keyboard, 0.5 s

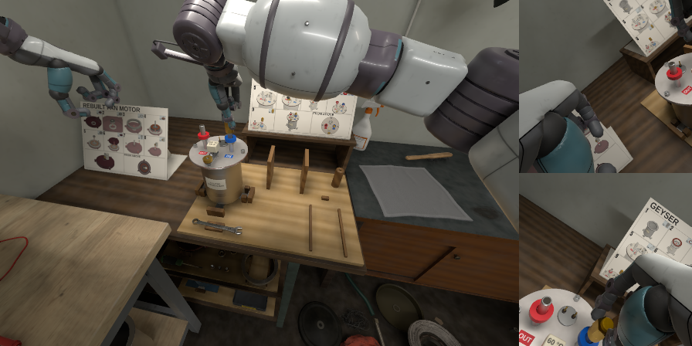R -88 242 527, 0 100 1, 21 -1 98, 0, tips 8 46 153, 38 72 155, 9 55 86. L -411 201 486, -1 100 0, -38 0 -93, 24, tips 24 -27 133, 25 -89 135, 9 -55 93. Base. Head 11 40. Camera 573, 0 64 77, 100 0 0

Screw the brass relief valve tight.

R> thumb 8 -1 -3 index -8 3 0 middle 0 0 1
